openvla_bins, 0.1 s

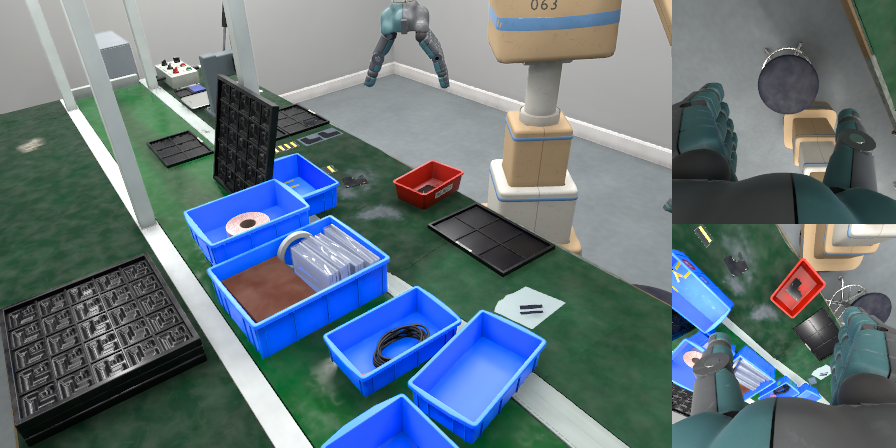R 181 -380 1358, 11 82 55, 99 -2 -17, 156, tips 0 -96 181, 43 93 184, 14 93 184, -14 93 184, -43 93 184. L 832 -49 1146, 9 83 55, -99 2 14, 156, tips 0 97 180, 43 -93 183, 14 -93 183, -14 -93 183, -43 -93 183. Camera 1617, -9 -83 -54

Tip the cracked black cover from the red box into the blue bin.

125 130 133 129 130 127 255 128 128 128 128 128 128 128 128 128 128 128 128 128 128 128 128 128 128 128 128 128 255 128 128 128 128 128 128 128 128 128 128 128 128 128 128 128
